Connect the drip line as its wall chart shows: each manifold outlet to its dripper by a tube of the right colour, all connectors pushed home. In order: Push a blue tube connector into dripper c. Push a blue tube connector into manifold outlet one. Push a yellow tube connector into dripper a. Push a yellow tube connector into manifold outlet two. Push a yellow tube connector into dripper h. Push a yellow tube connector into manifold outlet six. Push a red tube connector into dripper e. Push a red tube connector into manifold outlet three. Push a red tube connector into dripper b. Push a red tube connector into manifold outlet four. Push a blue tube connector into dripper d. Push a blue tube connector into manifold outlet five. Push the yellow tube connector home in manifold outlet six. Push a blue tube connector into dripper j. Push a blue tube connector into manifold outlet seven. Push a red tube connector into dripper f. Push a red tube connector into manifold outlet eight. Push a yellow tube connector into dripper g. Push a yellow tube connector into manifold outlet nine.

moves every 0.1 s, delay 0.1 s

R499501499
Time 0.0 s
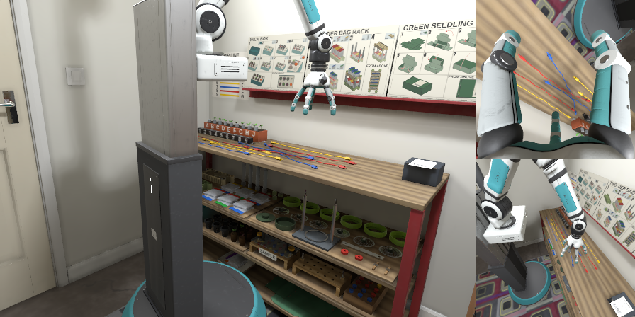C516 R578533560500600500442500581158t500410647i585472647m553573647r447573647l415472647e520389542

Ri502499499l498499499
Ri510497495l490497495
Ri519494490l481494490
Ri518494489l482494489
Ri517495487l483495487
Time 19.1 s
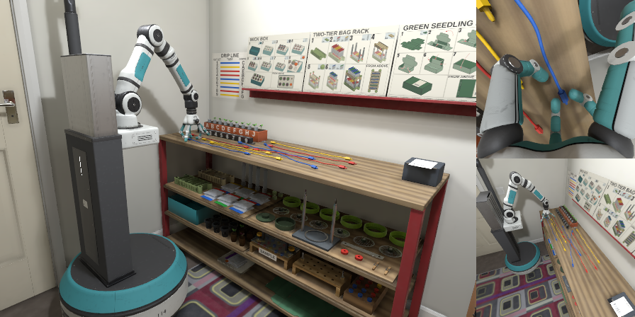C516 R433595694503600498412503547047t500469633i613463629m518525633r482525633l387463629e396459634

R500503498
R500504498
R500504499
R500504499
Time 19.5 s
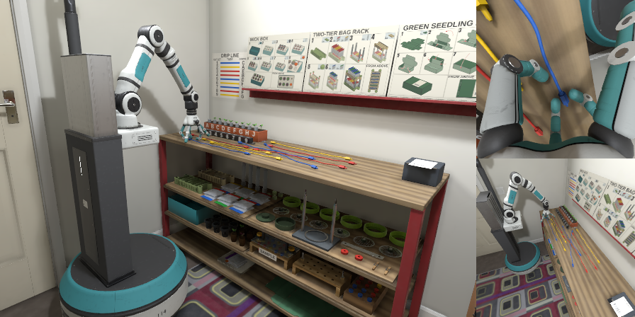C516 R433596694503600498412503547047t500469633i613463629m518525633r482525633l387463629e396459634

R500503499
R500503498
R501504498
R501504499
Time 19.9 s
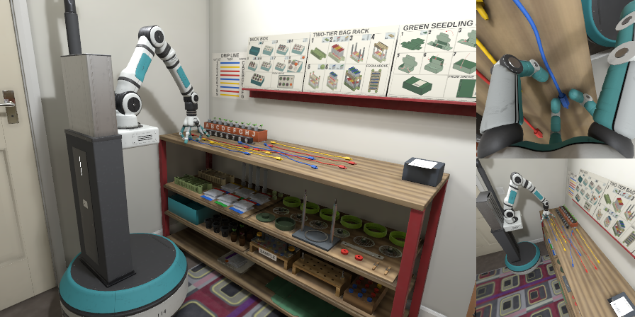C516 R433598694503600498412503547047t500469633i613463629m518525633r482525633l387463629e397460635

R500500499
hold
hold
hold
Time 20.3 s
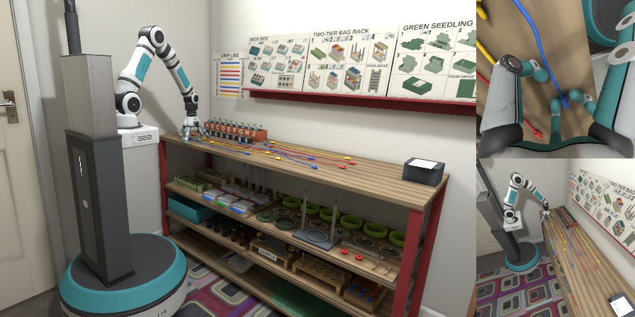C516 R433598694503600498412503547047t500469633i613463629m518525633r482525633l387463629e397460635

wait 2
R501501499500501500500m499499500r500499500
R500502500t500504500m498497500r502497500
Rt500502499i499500501m498497499r502497499l501500501
R500502500t500506496i496501504m496495497r504494497l504501504
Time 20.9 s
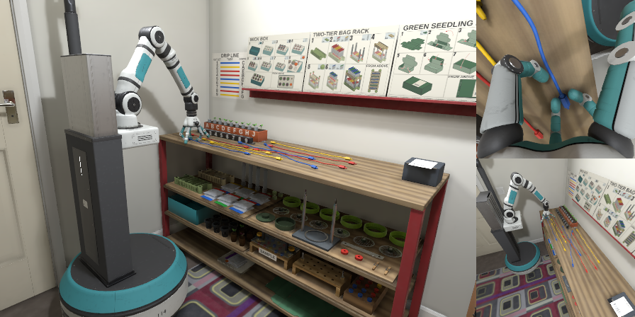C516 R433598695502600498412503548042t500471632i613463629m517523632r483523632l387463629e397460635

Rt500510493i494502505m494492494r506492494l506502505
Rt500511494i494502505m494491495r506491495l506502505
R500501499500500499500t500498504i503499497m502503503r499502503l497499497
Rt500497506r500502504
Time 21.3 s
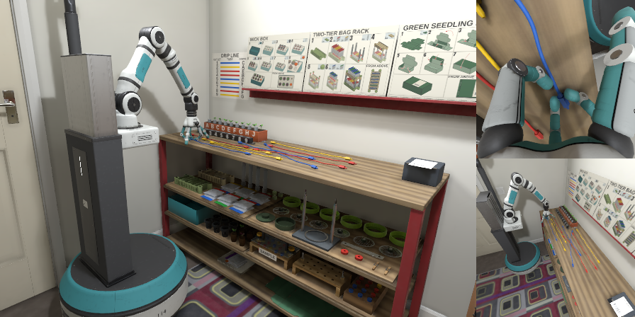C516 R433598695503600498413504548025t500481626i607465634m514516628r486516628l392465633e397460636

Rt500499505r502500503
Rt500503502r502499502
Rt500504500r503498501
Rt500501499m499500500r501500500
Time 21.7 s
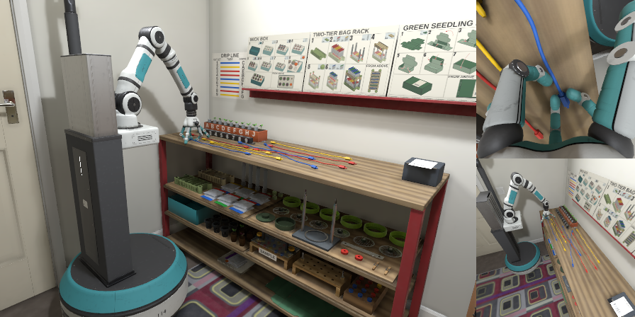C516 R433598695503600498413504548029t500480633i612463629m516521632r487517632l388463629e397460636

Rt500504496i496501504m496496498r503497498l504501504
Rt500508493i494502505m493493495r505494495l506502505
Rt500510493i494502505m493491494r506493494l506502505
Rt500508496i494502505m493492495r507494495l506502505
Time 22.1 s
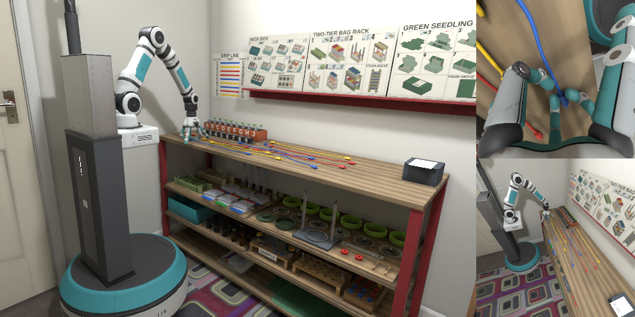C516 R433598695503600498413504548018t500487626i607465634m514516629r488512629l392465633e397460636

Rt500504499i494502505r506496497l506502505
Rt500501501i494502504m493496498r506498498
Rt500490508i509497493m497501504r499506505l496499497
Rt500488509i510497492r499507506l493498493
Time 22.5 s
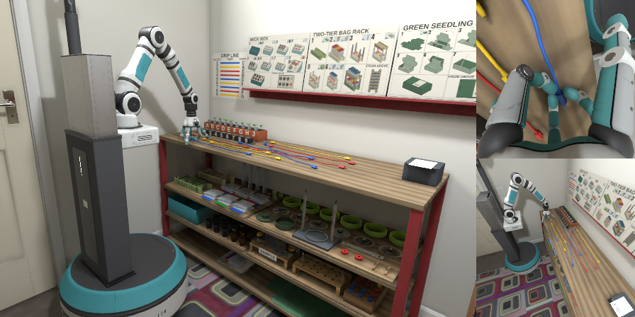C516 R433598695504600498413504548015t500488628i603466637m514514631r488509629l392465634e397460636

Rt500488508i509497492m496502503r499508505l493498493
Rt500492504r500507503l496499496
R500502499i502500498m495503502r501507503
R500499499i504499496r502507502
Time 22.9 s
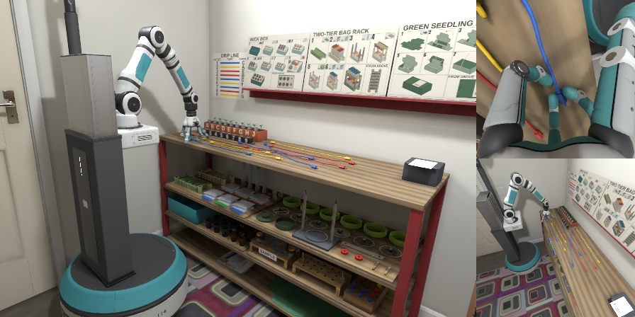C516 R433598695503600498413504548025t500478634i609464632m513514633r486514633l389464631e397460635

R500494499i504499496m495503501r503506502l497499497
R500486499t500500501m495502500r505505501
R500478499t500502500m495500498r506503500l498499498
R500475499t500503499m495499497r506502499
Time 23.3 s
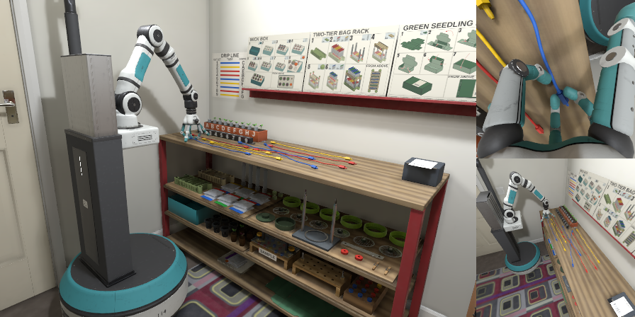C516 R433592695503600498413504548030t500477635i610464632m513518636r486519636l388464630e394457632

R500477499t500503498r506500498l499500499
R500482499t500503498m494498496r506498497
R500488499t500503498
Rt500503498m494497496r506497496
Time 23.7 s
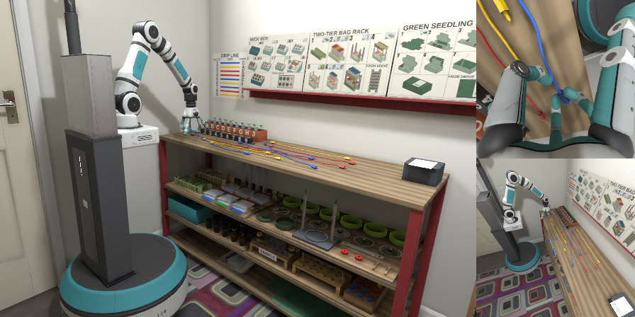C516 R433584695503600498413504548028t500479634i610464632m512518635r487520635l388464630e392455628

Rt500503498m494497496r507496496l498499498
Rt500503498m494497495r507496495
R501500498m493497495r507496495
Rr507496496l500500499
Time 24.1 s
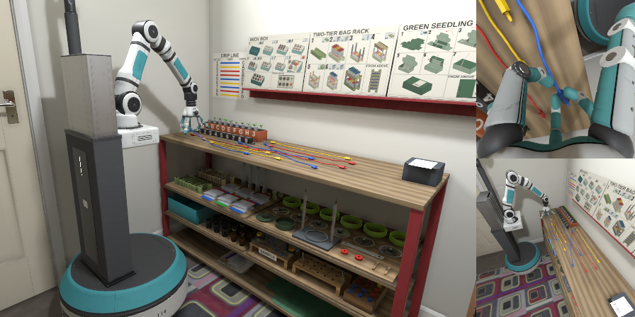C516 R433583695503600498413504548024t500482632i610464632m513516633r488517633l387463629e392455628

R500496500501498498500m492497496
R498490503502495495500r507496496
R496479506504492490500r508496496
R494468509506488485500t500500499m492498495l498499498
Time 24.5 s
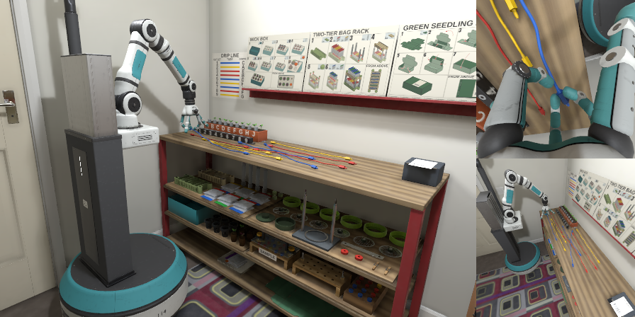C516 R433578697512599501410510542023t500482632i610464632m513515633r488516633l391465633e388453624

R492459512508485482500m491498495l498499498
R491454514509484481500
R491450515511485481500t500500501l496499496
R490447516513485481500
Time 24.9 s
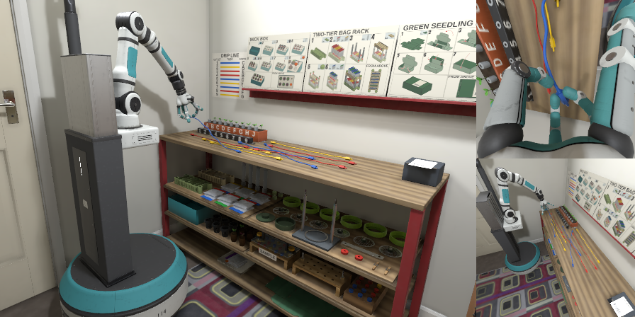C516 R429558704537591519408532524022t500481632i610464632m513515633r488515633l392465633e377448608

R491446517513485482500m490499496r509498497l497499498
R492445518512486483500r509498496
R493445519512487483500m490499495l496499496
R493445520513488483500m489499495l497499497
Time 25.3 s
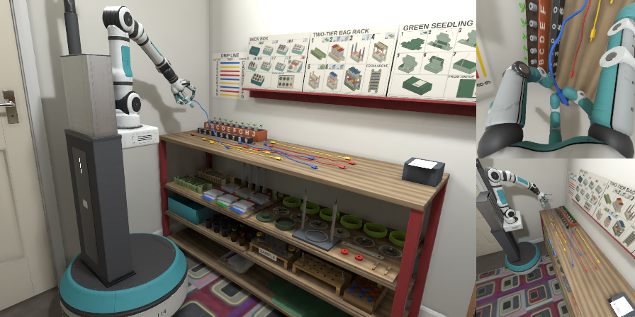C516 R426534713553573544416553512022t500482633i610464632m513515633r488515633l389464631e371447593

R496447523512489483500
R499449526510490483500r510498496
R506456530508492482500
R514467534505494481500m488499495
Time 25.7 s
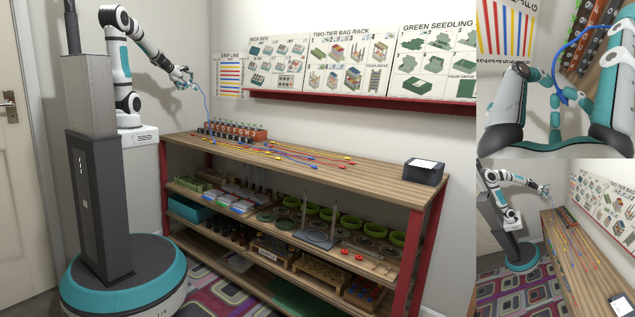C516 R426511726561550561431572510022t500482633i610464632m513515633r488515633l387463629e371447590

R525487536501496481500r510499496
R533508534497498481500m488500494
R537526530494499482500
R538538525493500484500m487499494r511499496
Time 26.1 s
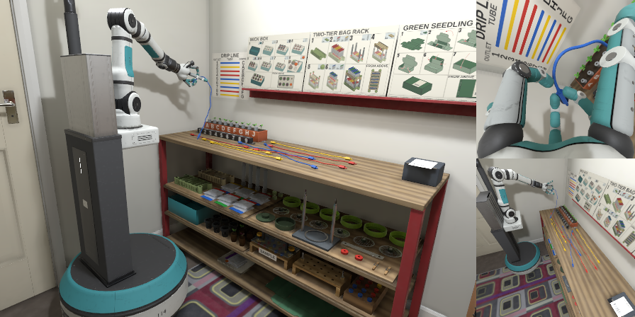C516 R437509740569537562450587504022t500482633i610464632m512515633r488515633l387463629e374447603

R538545520493500485500m487499494
R537548518493499486500
R537550516493498486500
R537551514494498486500
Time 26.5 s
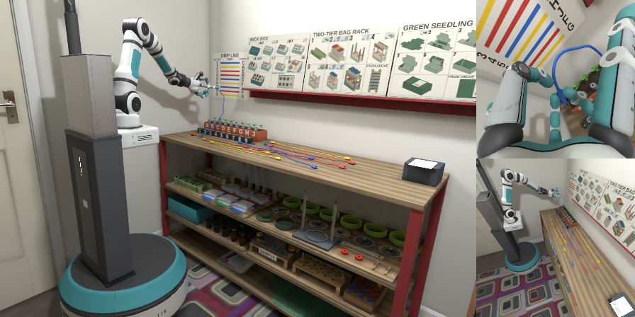C516 R456530750575527560472596491022t500482633i610464632m512516633r488515633l387463629e384455631

R536550514496497486500m486499493r511500496
R535549515498495487500r512500496
R530544514499495489500
R524536511500496492500
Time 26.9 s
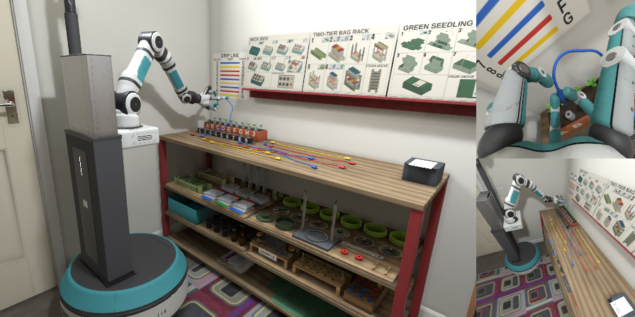C516 R468548757576518563489598486023t500482633i610464632m512516633r488515633l387463629e392464645

R516525507500497495500
R510515503
R504506500m486498493
Rm485498492
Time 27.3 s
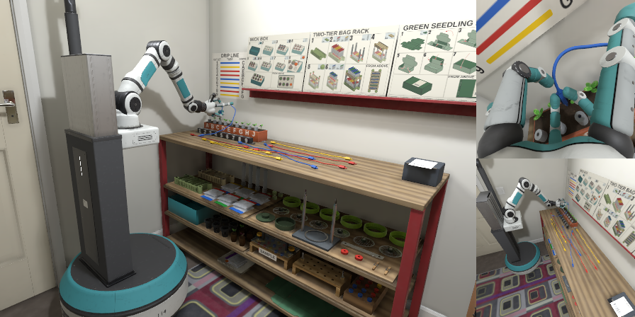C516 R474557760575513565496599485023t500482633i610464632m512516633r488515633l387463629e399474654

Rr513500495
hold
hold
R501504498
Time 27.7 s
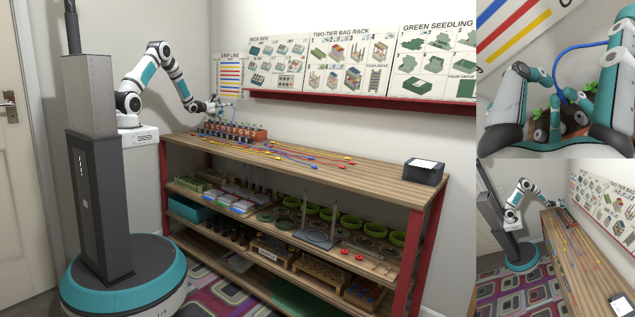C516 R474557760575513565496599485023t500482633i610464632m512516633r488515633l387463629e399474654

R500509498
R500512497
R500512497m484498491r514500495
R500510497
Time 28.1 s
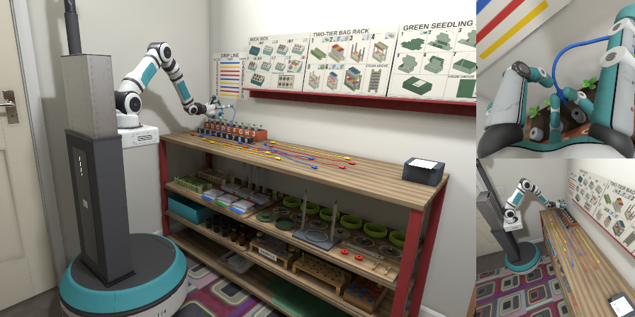C516 R474561760575513565496599485023t500482633i610464632m512516633r488515633l387463629e400476656

R500507498
R500505498
R500504498r514501495
R500503498m483497491
